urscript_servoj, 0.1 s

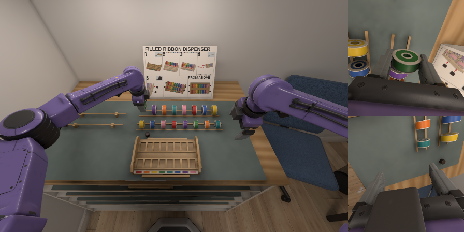R joints 112 67 80 124 -58 -103 -2, 462 -239 166, 26 0 -97, 97 1 26, 94. L joints 92 29 84 71 -71 -89 -20, 661 162 80, 26 0 -97, 97 0 26, 55. Torso joints 700. Base. Camera 129 0 594, 66 0 -75, 0 -100 0
servoj([1.9489, 1.1739, 1.3905, 2.1693, -1.0149, -1.7903, -0.0347]) # right
rq_move(0) # right
servoj([1.6105, 0.5067, 1.4653, 1.2357, -1.2313, -1.5561, -0.3544]) # left
rq_move(106) # left
set_torso([0.700])
set_base([0.000, 0.000, 0.0000])

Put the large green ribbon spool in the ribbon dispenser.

servoj([1.9488, 1.1727, 1.3905, 2.1682, -1.0149, -1.7905, -0.0345]) # right
servoj([1.6471, 0.5072, 1.4646, 1.2358, -1.1894, -1.5932, -0.3469]) # left
rq_move(133) # left
set_base([0.000, 0.000, -0.0004])
